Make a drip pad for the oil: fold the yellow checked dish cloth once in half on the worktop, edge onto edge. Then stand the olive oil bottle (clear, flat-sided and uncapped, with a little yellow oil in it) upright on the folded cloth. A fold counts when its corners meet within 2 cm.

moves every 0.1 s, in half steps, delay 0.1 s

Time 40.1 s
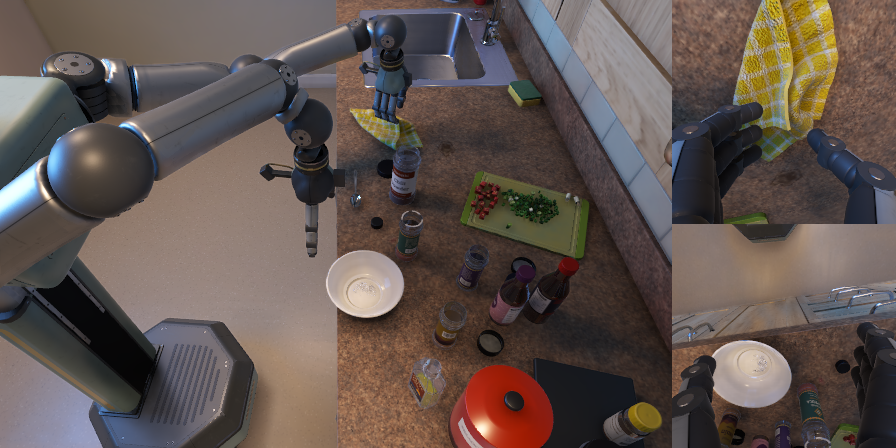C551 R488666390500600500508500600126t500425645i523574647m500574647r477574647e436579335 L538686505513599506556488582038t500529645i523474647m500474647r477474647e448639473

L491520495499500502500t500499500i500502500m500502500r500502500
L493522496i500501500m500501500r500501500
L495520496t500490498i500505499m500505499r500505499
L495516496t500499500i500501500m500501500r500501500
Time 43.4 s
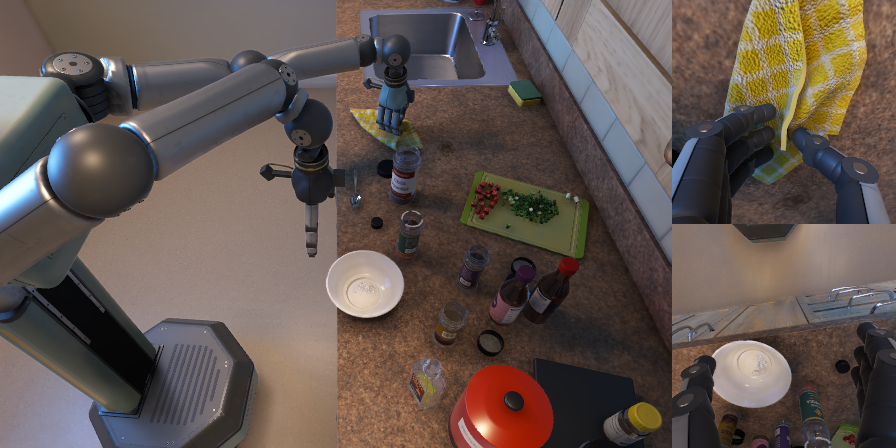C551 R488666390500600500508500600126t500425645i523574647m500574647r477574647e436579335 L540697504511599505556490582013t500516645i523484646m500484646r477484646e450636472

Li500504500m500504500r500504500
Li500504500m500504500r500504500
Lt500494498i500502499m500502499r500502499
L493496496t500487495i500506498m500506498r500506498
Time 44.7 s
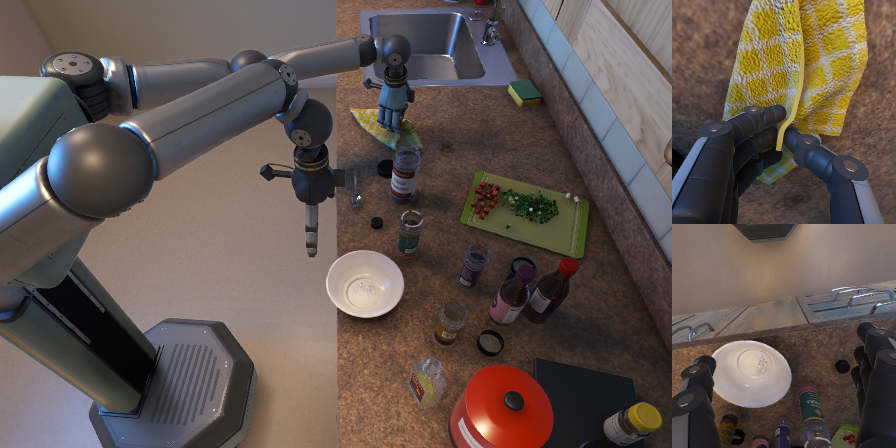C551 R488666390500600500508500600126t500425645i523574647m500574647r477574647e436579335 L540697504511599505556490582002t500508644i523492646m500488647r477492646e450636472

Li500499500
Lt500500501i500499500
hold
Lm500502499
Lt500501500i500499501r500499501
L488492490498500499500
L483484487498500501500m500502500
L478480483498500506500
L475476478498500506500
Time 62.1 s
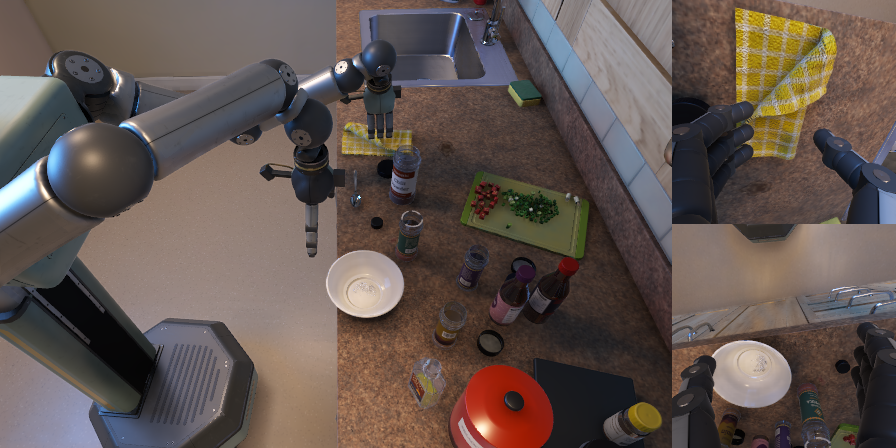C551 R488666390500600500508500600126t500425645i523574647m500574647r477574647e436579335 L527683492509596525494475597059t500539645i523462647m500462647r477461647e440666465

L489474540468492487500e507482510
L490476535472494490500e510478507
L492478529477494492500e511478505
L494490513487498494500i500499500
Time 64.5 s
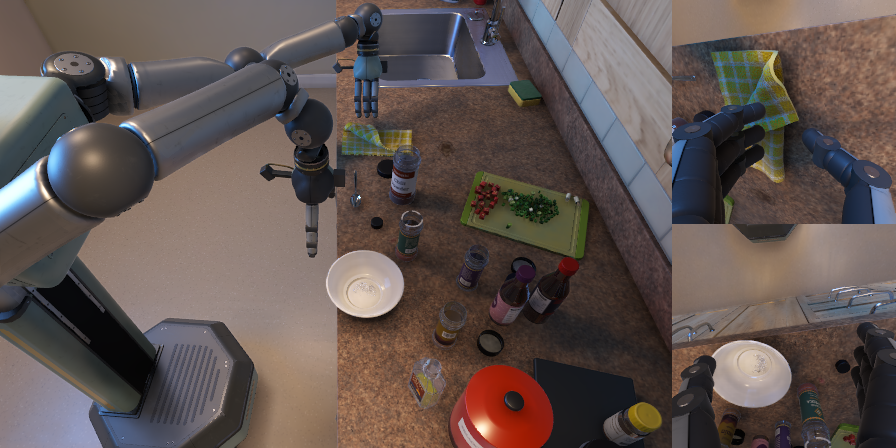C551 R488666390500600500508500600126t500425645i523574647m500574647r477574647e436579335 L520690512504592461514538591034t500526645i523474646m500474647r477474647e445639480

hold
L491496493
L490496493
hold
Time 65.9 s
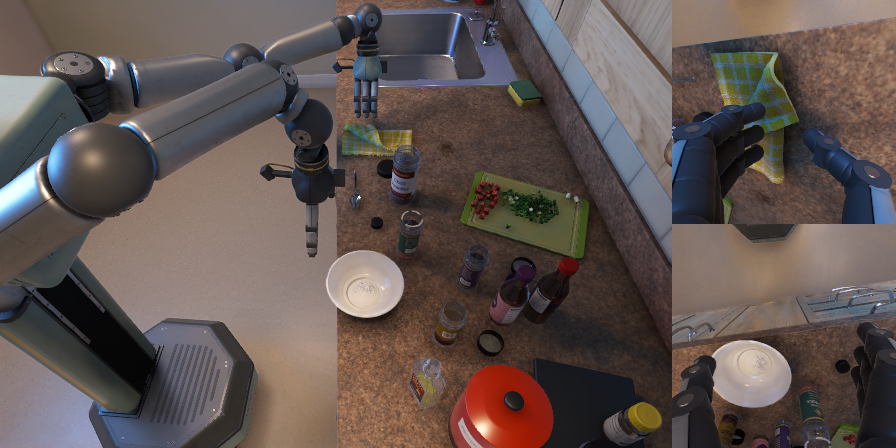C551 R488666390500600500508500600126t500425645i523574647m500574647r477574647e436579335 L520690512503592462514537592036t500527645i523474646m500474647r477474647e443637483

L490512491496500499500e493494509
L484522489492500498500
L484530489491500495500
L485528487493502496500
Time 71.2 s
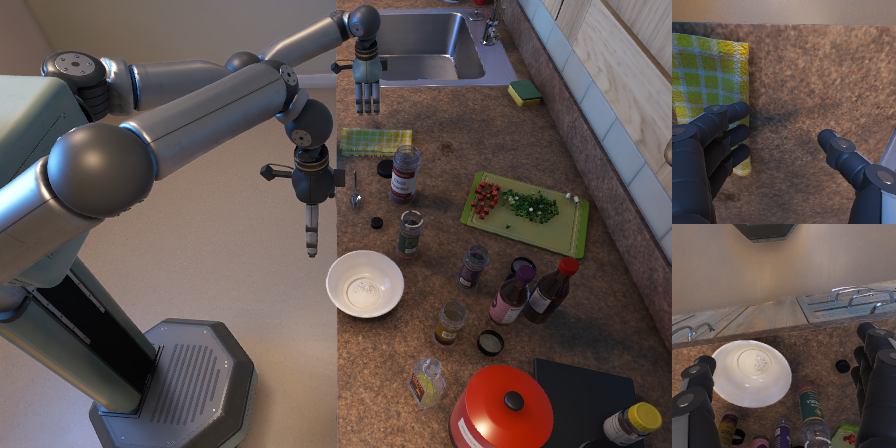C551 R488666390500600500508500600126t500425645i523574647m500574647r477574647e436579335 L520687517508600506504494600063t500541645i523460646m500460647r477460647e444641480

L467528505525500509500e491554479
L472522503521500508500e490548485
L482510499e492528492
hold
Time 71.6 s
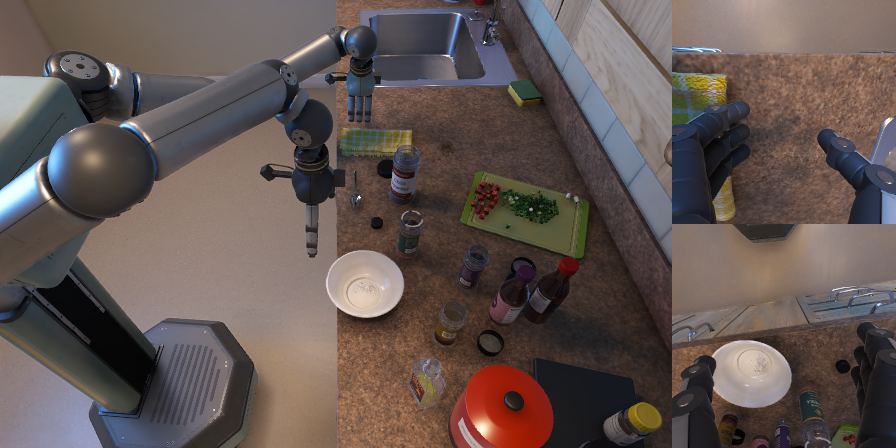C551 R488666390500600500508500600126t500425645i523574647m500574647r477574647e436579335 L514693519501597524505476597063t500541645i523460646m500460647r477460647e443653475

L495496496
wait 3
L497494497
hold
hold
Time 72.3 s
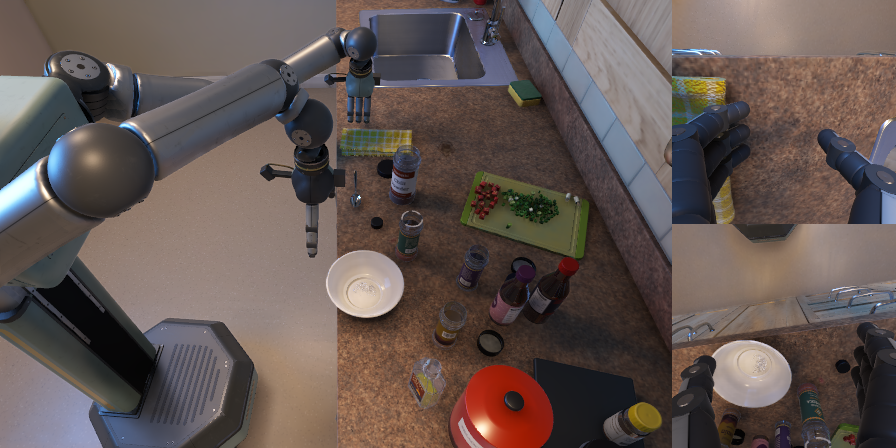C551 R488666390500600500508500600126t500425645i523574647m500574647r477574647e436579335 L514693519501597524505476597063t500541645i523460646m500460647r477460647e442655474

L497496497
hold
hold
L494504492
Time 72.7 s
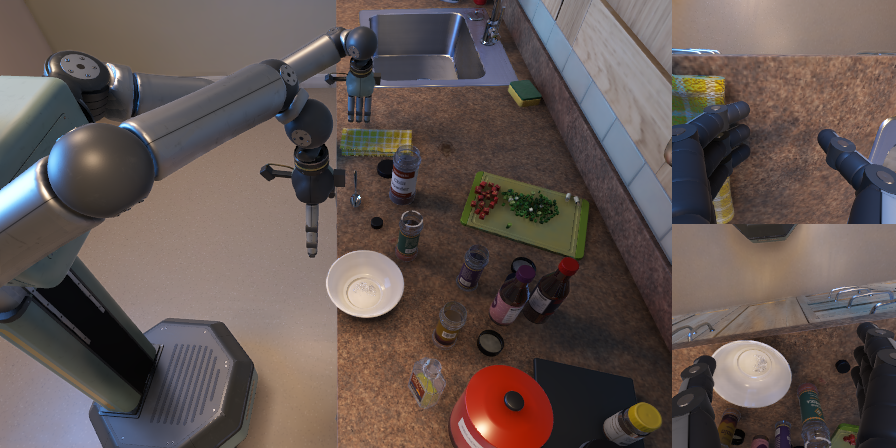C551 R488666390500600500508500600126t500425645i523574647m500574647r477574647e436579335 L515693519501597524505476597063t500541645i523460646m500460647r477460647e442654475

L495510488
L494510484e495518495
L493506481e495522488
L494502478e494524484
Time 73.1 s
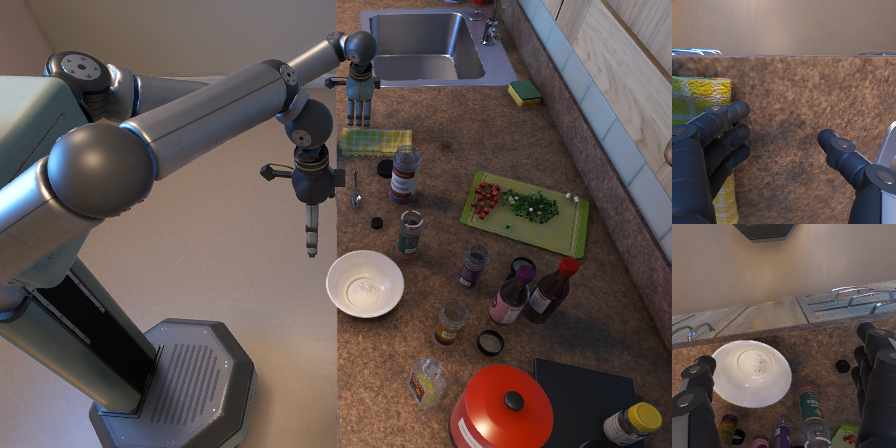C551 R488666390500600500508500600126t500425645i523574647m500574647r477574647e436579335 L514696517501597523505476597063t500541645i523460646m500460647r477460647e442657473

L494498478e494524484
L493498479e493524488
L495498482e493520490
L497496489e496508499
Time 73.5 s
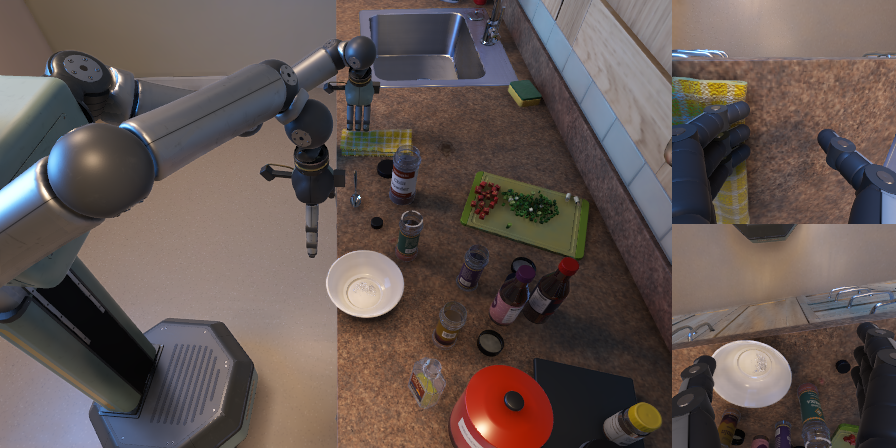C551 R488666389500600500508500600126t500425645i523574647m500574647r477574647e436579335 L514696513501597524505476597063t500541645i523460646m500460647r477460647e441663469

Le499500504
L497496497
hold
hold
L495496488e498506501
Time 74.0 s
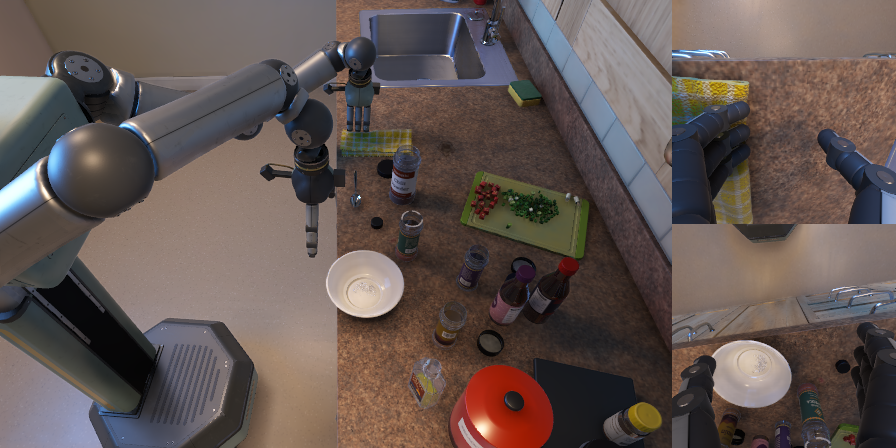C551 R488666390500600500508500600126t500425645i523574647m500574647r477574647e436579335 L514696513501597524505476597063t500541645i523460646m500460647r477460647e440665468

L495496482e491516495
L495498480e491518495
L495496482e494514498
Le496506501
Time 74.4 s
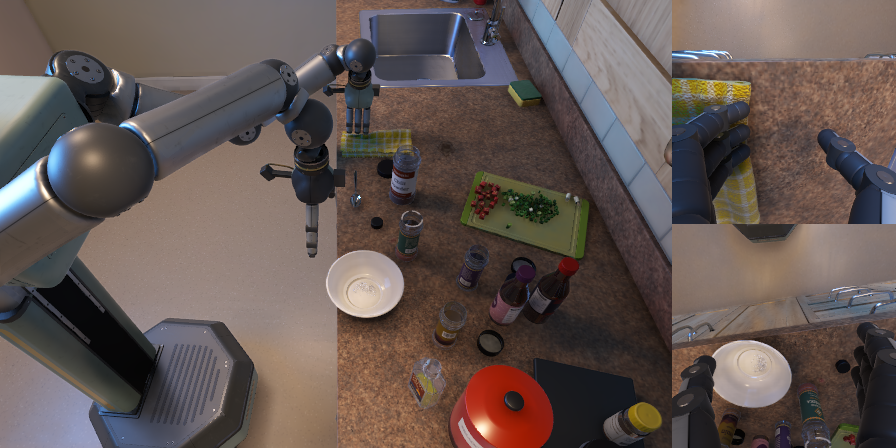C551 R488666389500600500508500600126t500425645i523574647m500574647r477574647e436579335 L514696510501597524505476597063t500541645i523460646m500460647r477460647e438668466

L497496495
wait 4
L499498498
hold
hold
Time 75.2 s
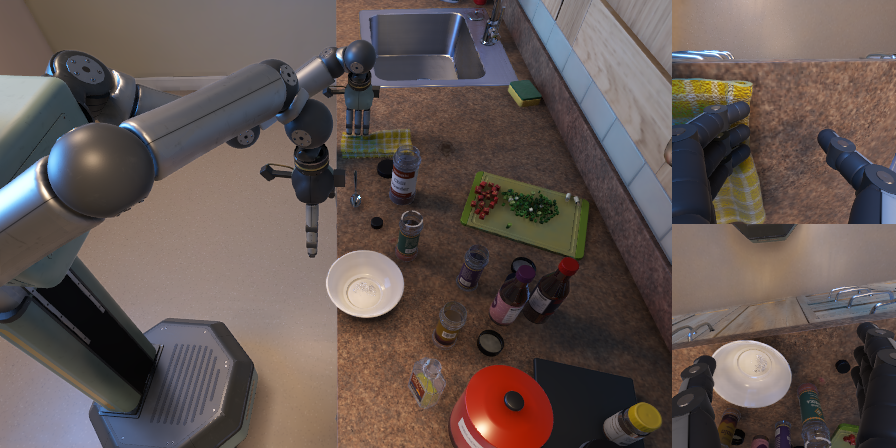C551 R488666390500600500508500600126t500425645i523574647m500574647r477574647e436579335 L513696509501597524505476597063t500541645i523460646m500460647r477460647e438669465

hold
L500484500
L504470501e507486510
L505460504e503488518
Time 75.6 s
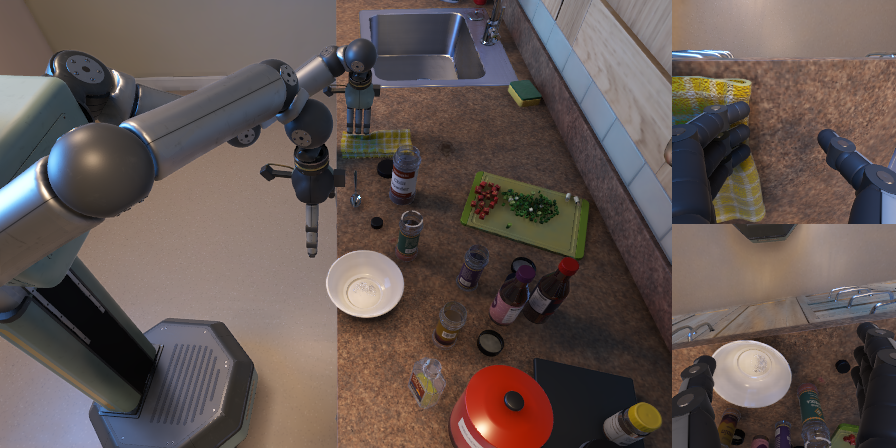C551 R488666390500600500508500600126t500425645i523574647m500574647r477574647e436579335 L514694509501597524505476597063t500541645i523460646m500460647r477460647e438669466

L507456504e500486521
L505460504500500500500e503482519
L503468503e503484518
L502482501e503490511
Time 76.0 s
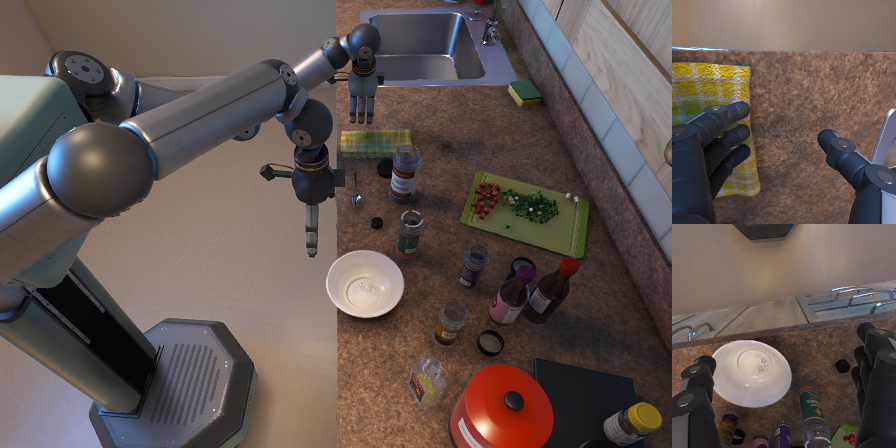C551 R488666390500600500508500600126t500425645i523574647m500574647r477574647e436579335 L516686510501597524505476597063t500541645i523460646m500460647r477460647e438666469

Le503494505
L497496497500500500500
hold
R495498495 L495498495
R492498483 L490498485502500492500e482522503
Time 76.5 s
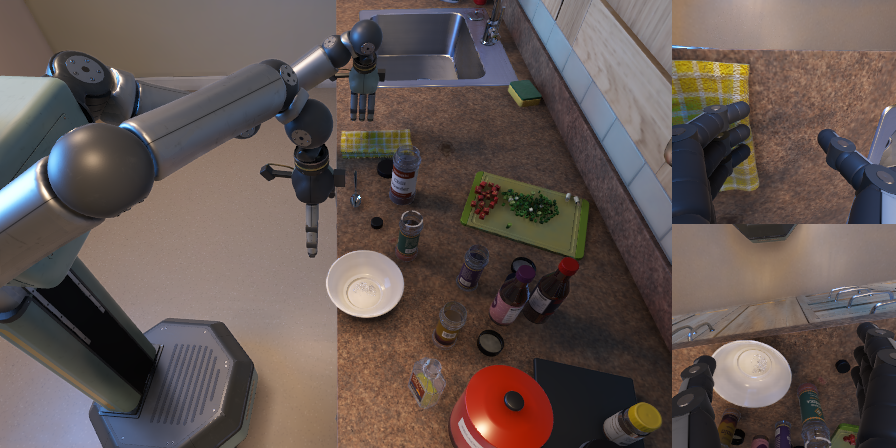C551 R488666390500600500508500600126t500425645i523574647m500574647r477574647e436579335 L516685510501597524505476597063t500541645i523460646m500460647r477460647e439666470

R486498467 L482496468506500485500e463546506
R479496442 L471496446508502477500e446566500
R472496422 L465496432511504470500
R468496408 L460496427513504468500
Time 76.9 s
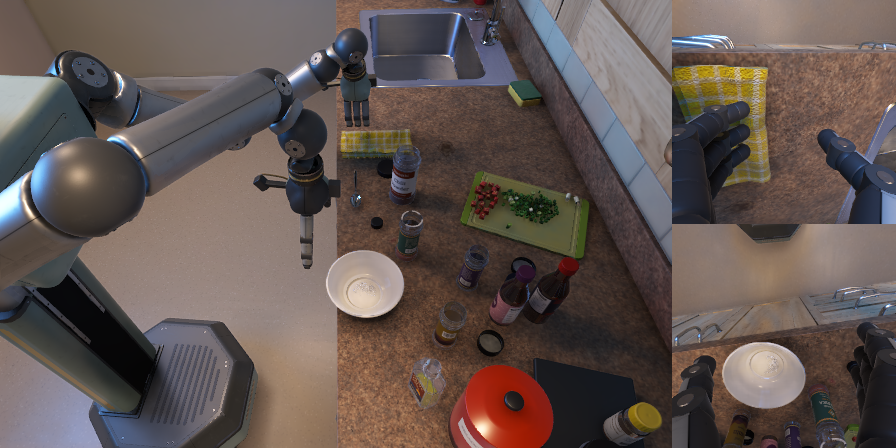C551 R485665381500600500508500600126t500425645i523574647m500574647r477574647e436577327 L513684503514595529502471596063t500541645i523460646m500460647r477460647e431675470

R466496405 L462494429513504468500
R466496405e482488410 L463496432511502468500
R467496404e475488412 L464498436511502468500
R466496405e472492415 L471496448509502475500
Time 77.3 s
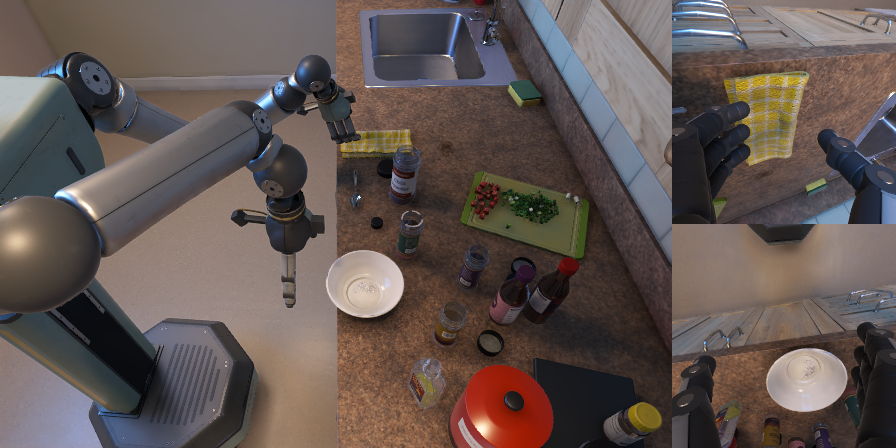C551 R478665360500600500508500600126t500425645i523574647m500574647r477574647e433575305 L506683487537585537496461592063t500541645i523460646m500460647r477460647e415689468

R466496405e467496418 L480498461505502483500
R469496404 L489498480502502492500
R469496404 L496498493
R469496404 L499498498500500500500
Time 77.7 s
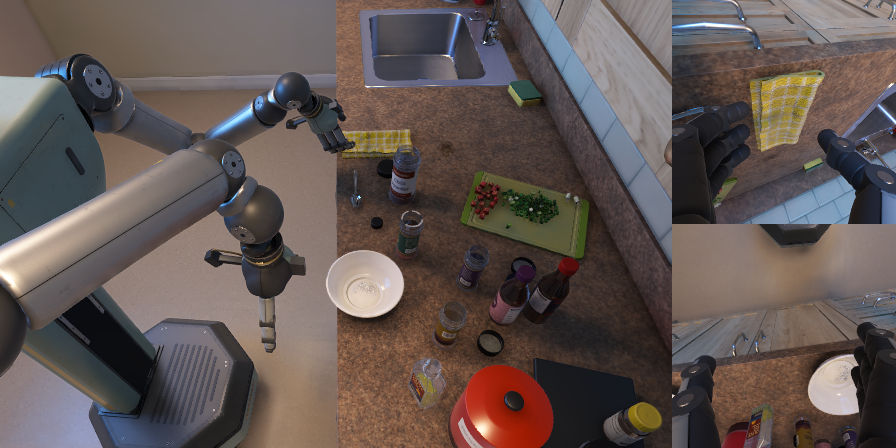C551 R471664340500600500508500600126t500425645i523574647m500574647r477574647e426573286 L502683480547579540494458591063t500541645i523460646m500460647r477460647e406693472

R467498404e451504428
R467496404e447504431
R466494405e447508435
R468496412e452512443
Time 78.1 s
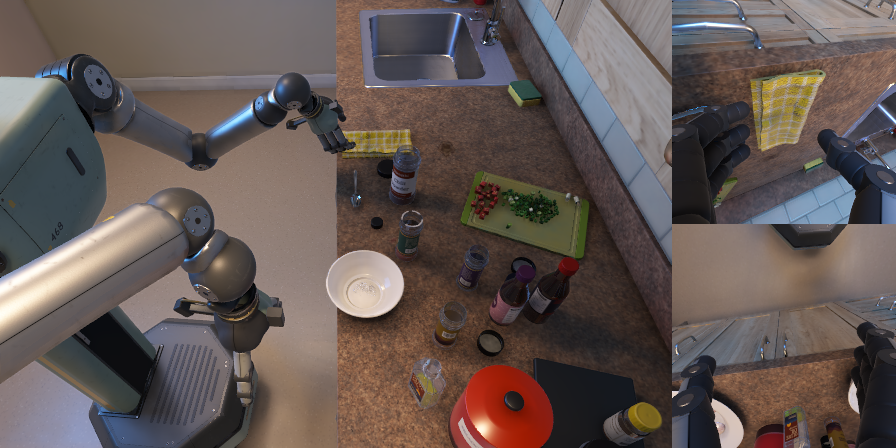C551 R465664319500600500508500600126t500425645i523574647m500574647r477574647e414574269 L502683480547579540494458591063t500541645i523460646m500460647r477460647e406693472

R472496422e455512452
R481498443e466510466
R487498463e479506480
R492498483
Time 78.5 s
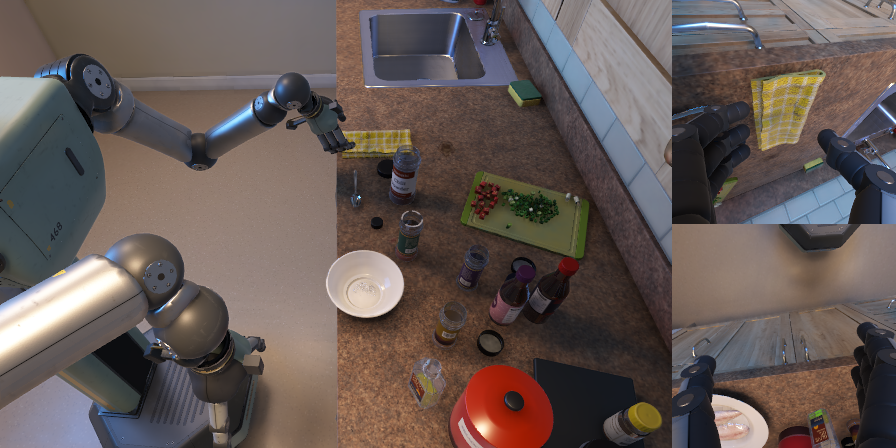C551 R460663304500600501508499600126t500425645i523574647m500574647r477574647e404577258 L502683480547579540494458591063t500541645i523460646m500460647r477460647e406693472

hold
hold
hold
R498498499
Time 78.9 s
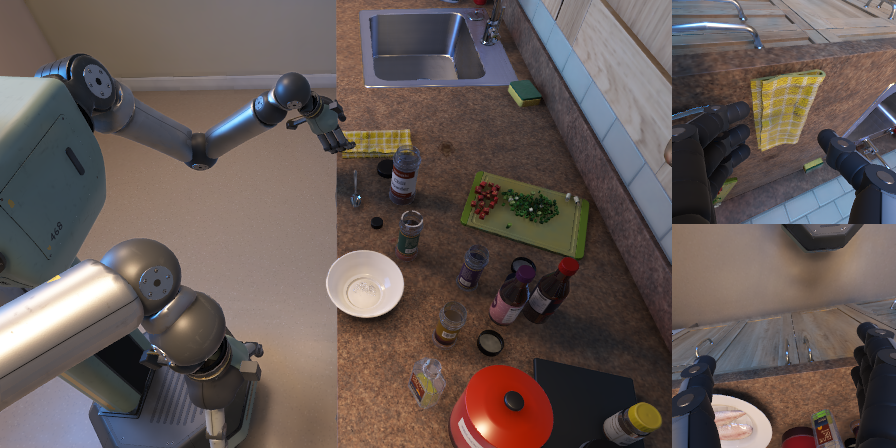C551 R459663303500600500508500600126t500425645i523574647m500574647r477574647e402577257 L502683480547579540494458591063t500541645i523460646m500460647r477460647e406693472

hold
L499498504
hold
hold
hold
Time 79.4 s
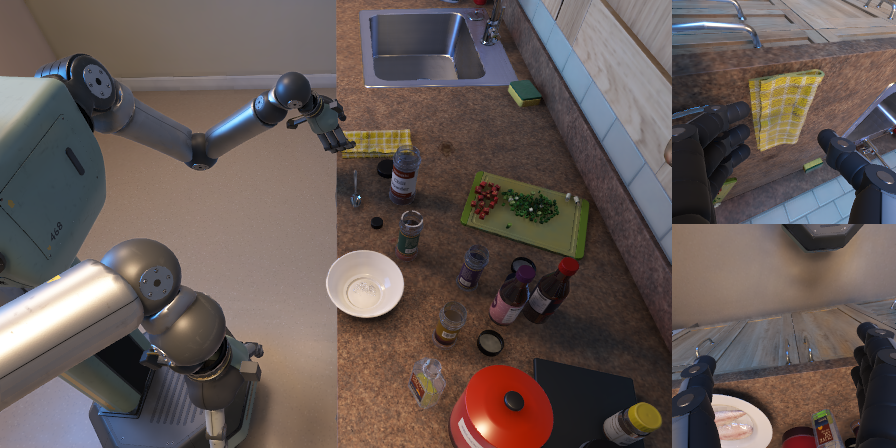C551 R459663303500600500508500600126t500425645i523574647m500574647r477574647e402577257 L503683481547579540494458591063t500541645i523460646m500460647r477460647e406693472

L500496500501500498500
L510486494502502494500
L526466482504504485500
L543442464507506475500
L558420448508510465500
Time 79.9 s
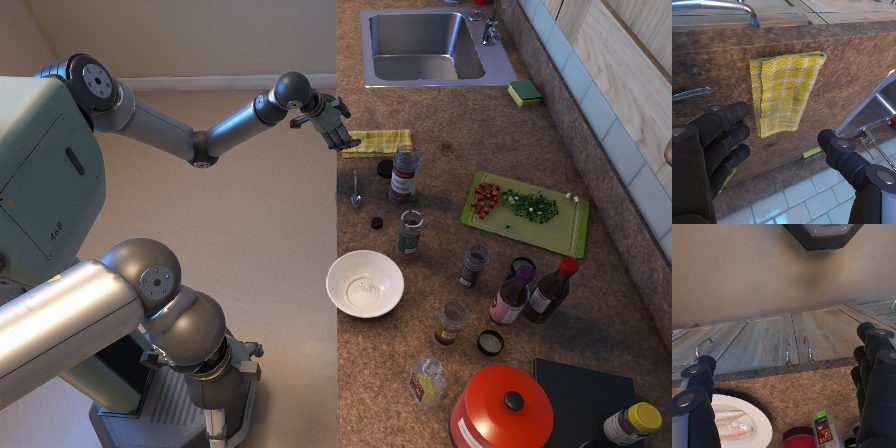C551 R459663303500600500508500600126t500425645i523574647m500574647r477574647e402577257 L507678478553574540492457590063t500541645i523460646m500460647r477460647e407692472

L567400430506514456500e541466518
L568386407504520449500e545460519
L564376383501528444500e547450526
L551378363499536444500e546442529
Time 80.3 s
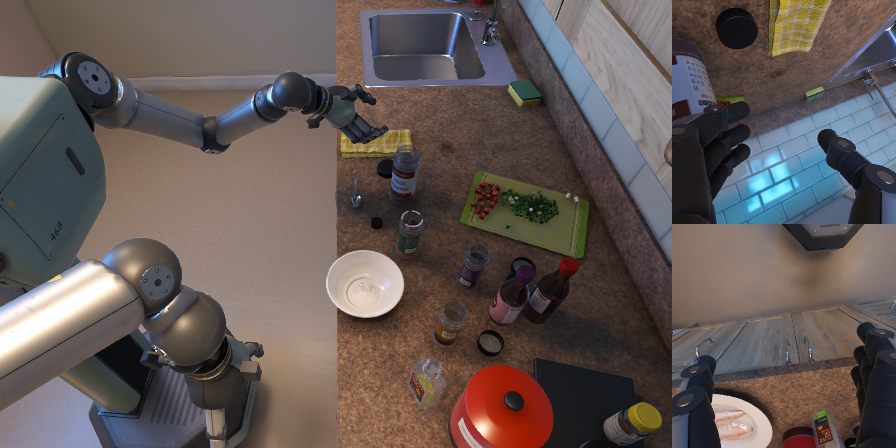C551 R459663303500600500508500600126t500425645i523574647m500574647r477574647e403577257 L522656460579550535488456589063t500541645i523460646m500460647r477460647e416684477

L533388345494544448500e543436531
L511410335489550457500e539432532
L490436333486556467500e532428536
L473472343486558482500e525428536
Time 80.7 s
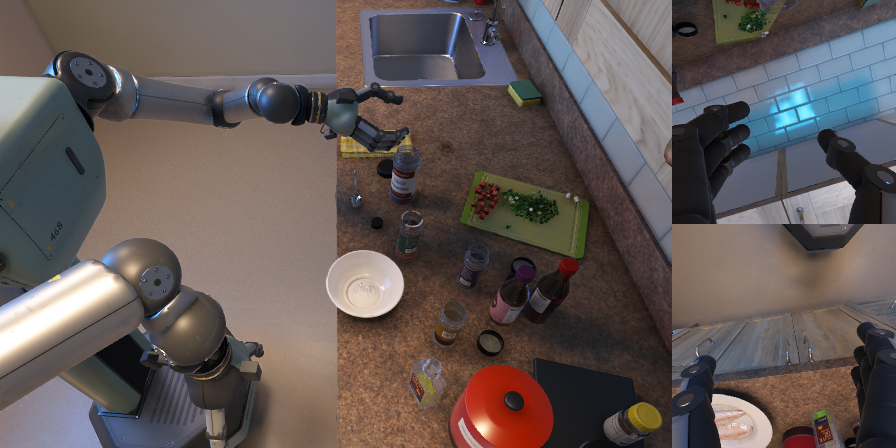C551 R459663303500600500508500600126t500425645i523574647m500574647r477574647e402577257 L529634426598520504503463593064t500541645i523460646m500460647r477460647e426669485

L458506362487558496500e516428538
L445536385489554509500e510424540
L439560414490548522500e502428538
L437574443491538531500e499432535
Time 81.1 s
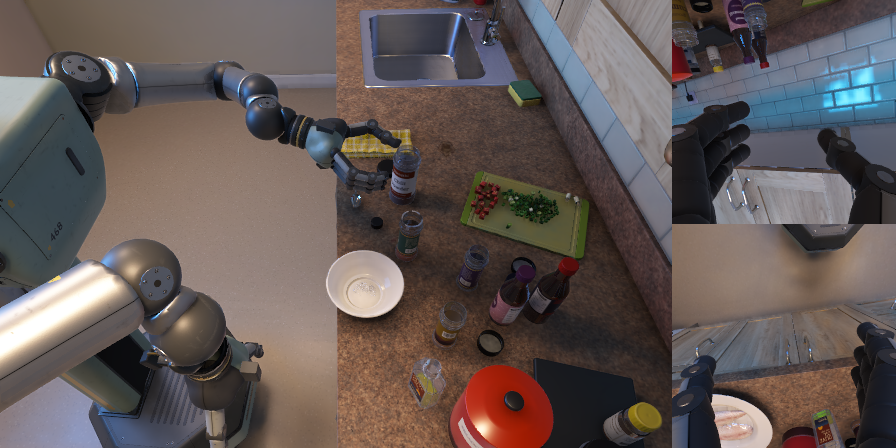C551 R459663303500600500508500600126t500425645i523574647m500574647r477574647e402577257 L520637397592518465539472588064t500541645i523460646m500460647r477460647e430654492

L438580468494530536500e493440531
L443576488497522539500e493450525
L449570503498514537500e492456521
L456558509499510533500e493462519
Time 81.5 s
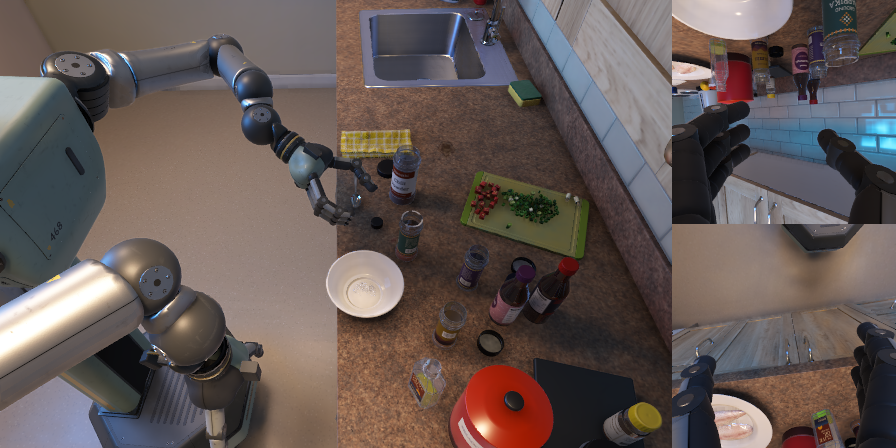C551 R459663303500600500508500600126t500425645i523574647m500574647r477574647e402577257 L507654391576539447561489579064t500541645i523460646m500460647r477460647e429641499

L466544511499506525500e492474512
L477526508500502516500e496486507
L488512505
L496502501
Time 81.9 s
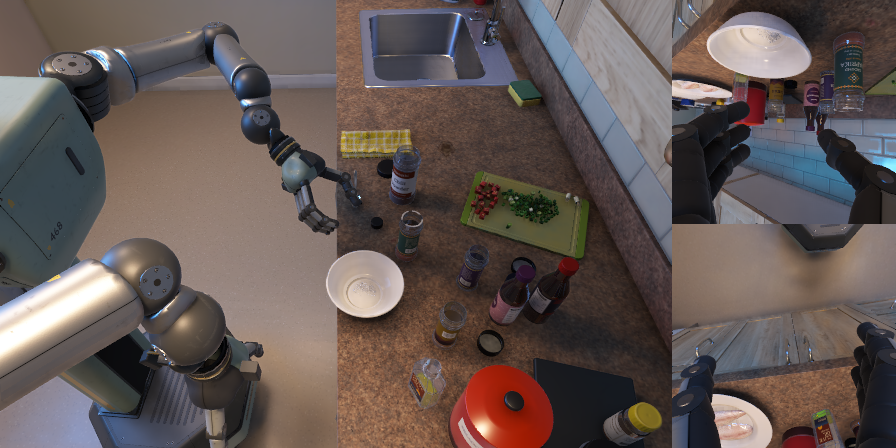C551 R459663303500600500508500600126t500425645i523574647m500574647r477574647e402577257 L501663393567549444564500577064t500541645i523460646m500460647r477460647e427635503

hold
hold
hold
L505498483501504502500t500499500i500501500m500501500r500501500
L514502464503508503500
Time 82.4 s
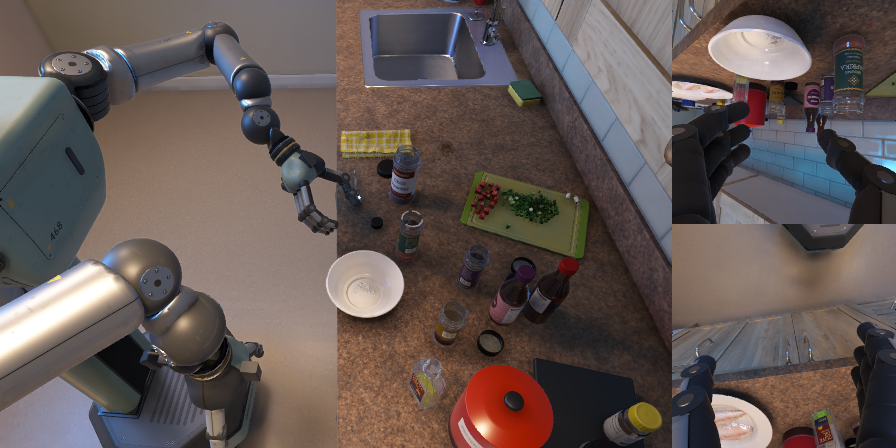C551 R459663303500600500508500600126t500425645i523574647m500574647r477574647e403577257 L501663393567550444564500577064t500541645i523460646m500460647r477460647e427635503

L527504439507512504500
L537506419509516507500
L542508408510518507500
L544508402510518507500
